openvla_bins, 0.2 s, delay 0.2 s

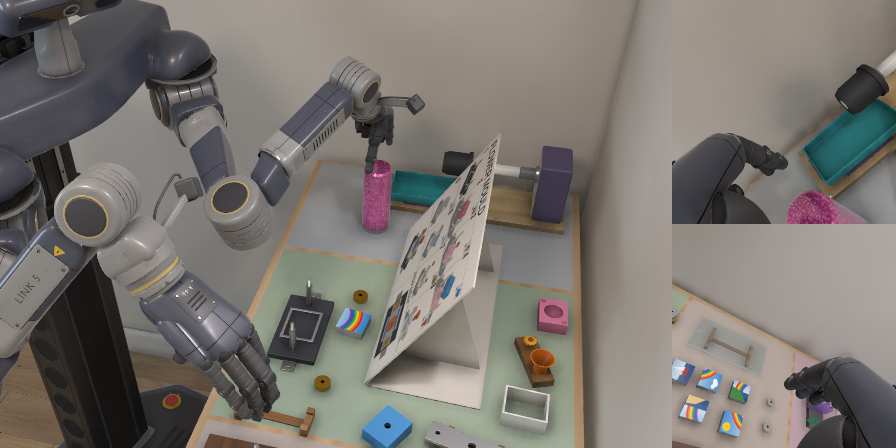R -124 166 834, -1 78 63, 89 30 -36, 96, tips 15 -12 123, 21 106 124, 4 106 125, -13 107 122, -28 104 102. L 82 -140 1474, -1 78 63, -33 59 -74, 96, tips 15 10 124, 23 -100 126, 6 -104 125, -10 -40 66, -21 -39 60. Base. Camera 1001, 0 -78 -63

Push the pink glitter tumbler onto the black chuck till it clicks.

128 128 128 128 128 128 255 128 128 128 128 128 128 128 128 128 128 128 128 128 128 128 129 137 134 128 128 128 198 128 120 128 128 136 128 128 136 128 128 128 128 128 128 128 128 128 128
